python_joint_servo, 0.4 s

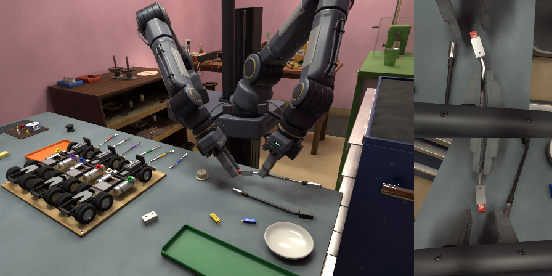R joints -37 71 7 75 25 28 80, 417 295 41, -9 62 -78, 89 40 22, 32. L joints 58 27 24 109 -3 40 52, 389 371 46, 19 -38 -91, -98 -3 -19, 5. Torso joints 492. Camera 953 610 426, -73 -54 -42, -59 81 -4
right.servo_j([-0.645, 1.242, 0.114, 1.307, 0.434, 0.494, 1.393])
right.gripper.move(0.032)
left.servo_j([1.016, 0.463, 0.413, 1.894, -0.044, 0.692, 0.901])
left.gripper.move(0.005)
torso.move(0.492)

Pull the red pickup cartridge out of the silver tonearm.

right.servo_j([-0.643, 1.253, 0.119, 1.302, 0.436, 0.483, 1.387])
left.gripper.move(0.000)
